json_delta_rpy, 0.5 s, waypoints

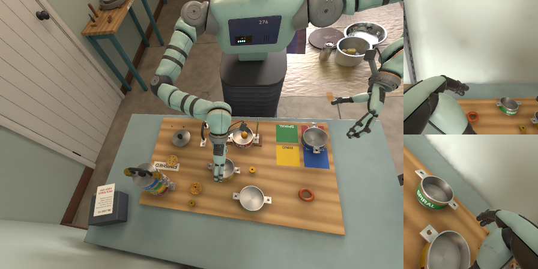R 598 -79 89, 0 0 -100, 100 -6 0, 81, tips 13 -27 93, 17 105 94, 3 104 96. L 481 264 246, 20 -74 -64, -97 -23 -3, 81, tips 13 17 100, 18 -95 102, 3 -95 102. Base. Camera 835 16 775, -44 -25 -86, -17 97 -19

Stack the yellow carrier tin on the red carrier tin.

{"right": {"position": {"x": 0.8, "y": -0.6, "z": -44.7}, "thumb": {"thumb_x": 0.1, "thumb_y": 4.4, "thumb_z": 3.4}, "index": {"index_x": 0.0, "index_y": -9.4, "index_z": 6.2}, "middle": {"middle_x": 0.0, "middle_y": -8.3, "middle_z": 5.0}}, "left": {"position": {"x": 0.3, "y": -0.2, "z": -0.1}, "thumb": {"thumb_x": -0.1, "thumb_y": 0.1, "thumb_z": 0.0}, "index": {"index_x": 0.1, "index_y": -2.0, "index_z": -1.2}, "middle": {"middle_x": 0.1, "middle_y": -0.1, "middle_z": -0.6}}, "base": {"forward": -0.1, "left": 0.1, "turn_left": 0.0}}
